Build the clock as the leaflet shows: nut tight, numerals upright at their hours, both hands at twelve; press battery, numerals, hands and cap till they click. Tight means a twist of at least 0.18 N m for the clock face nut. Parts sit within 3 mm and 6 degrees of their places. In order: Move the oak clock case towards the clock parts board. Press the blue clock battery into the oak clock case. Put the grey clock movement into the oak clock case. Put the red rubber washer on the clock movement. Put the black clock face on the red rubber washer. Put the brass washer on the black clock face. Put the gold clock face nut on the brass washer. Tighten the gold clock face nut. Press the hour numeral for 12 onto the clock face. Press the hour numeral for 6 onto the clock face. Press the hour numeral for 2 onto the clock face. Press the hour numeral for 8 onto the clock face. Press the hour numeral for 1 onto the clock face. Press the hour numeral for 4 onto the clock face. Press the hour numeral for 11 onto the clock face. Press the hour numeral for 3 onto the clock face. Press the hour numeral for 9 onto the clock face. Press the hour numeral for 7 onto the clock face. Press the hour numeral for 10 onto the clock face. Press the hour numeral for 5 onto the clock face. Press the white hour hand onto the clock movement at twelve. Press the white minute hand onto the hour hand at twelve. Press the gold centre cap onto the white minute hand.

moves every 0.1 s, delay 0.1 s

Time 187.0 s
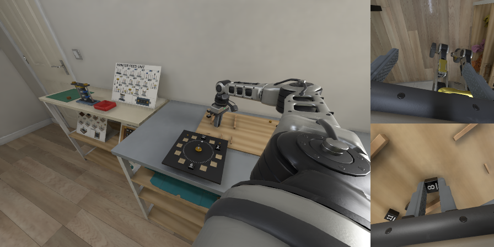C535 R545601394500600500429500430021e578536331 L393530226500600500565500576110e398505161 E451534

R475476472500494500500
R465481462500492500500
R458487455499491500500
R455491451499490500500
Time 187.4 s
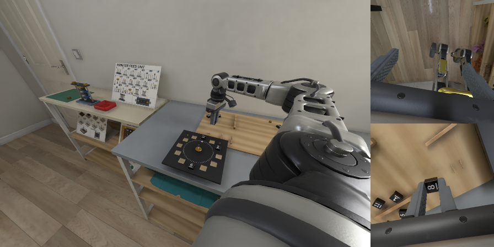C535 R534592383500600501435501424021e582535328 L393530226500600500565500576110e398505161 E451534

R454493451499490500500
R454493451499490500500
R454493450499490500500
R455494451499490501500e478495515
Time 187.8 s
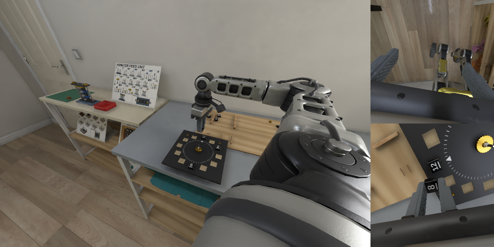C535 R515588362501600501447501415021e579535330 L393530226500600500565500576110e398505161 E451534

R457496454499490501500e474492517 Le501498499
R464500461499492500500
R472504470500494500500
R482510480499496500500
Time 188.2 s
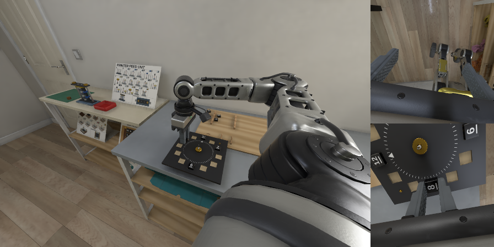C535 R497586342501600501459501409021e569532337 L393530226500600500565500576110e398504161 E451534

R490513489499498501500
R496509495
R499503499
hold
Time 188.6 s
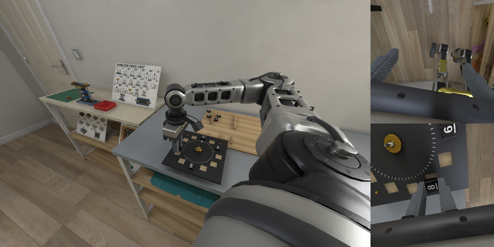C535 R492590336500600500463500407021e564533339 L393530226500600500565500576110e398504161 E451534

hold
R500506501
R500511501
R500512500
R500509500
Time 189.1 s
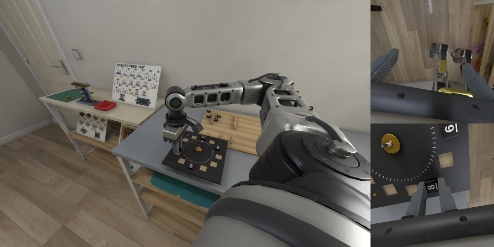C535 R492593336500600500462500407021e564533339 L393530226500600500565500576110e398504161 E451534

R500508500
R500507500
R500505500
hold
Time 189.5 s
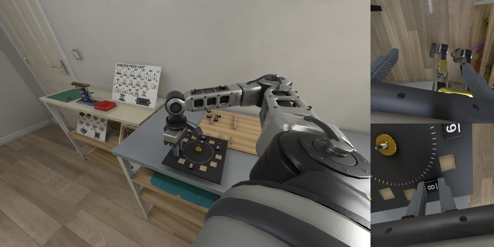C535 R492596336500600500463500407021e563534339 L393530226500600500565500576110e398504161 E451534

hold
R500502500
R500500500
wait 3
R500500500500500500515
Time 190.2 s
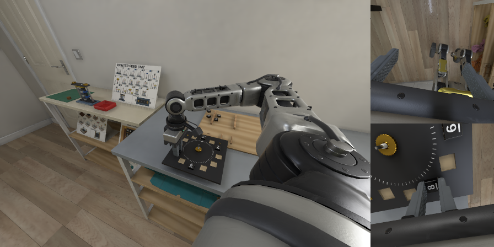C535 R492596336500600500462500407021e563534339 L393530226500600500565500576110e398504161 E451534

R500500500500500500507
hold
hold
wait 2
R500491500
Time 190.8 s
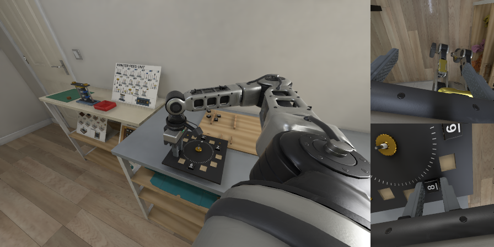C535 R492596336500600500463500407028e563534339 L393530226500600500565500576110e398504161 E451534

R502482503
R512481516500498500500
R524486531
R533494542500497500500
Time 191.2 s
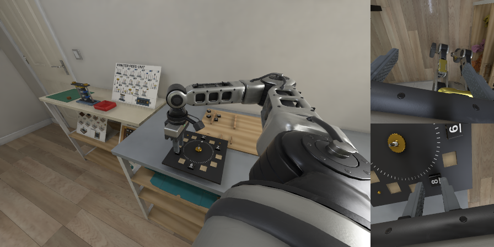C535 R494590339500600500464500407028e566533338 L393530226500600500565500576110e399504161 E451534

R537500548500496499500
R539504551500496499500
R540505552500497500500
R540505551501497500500
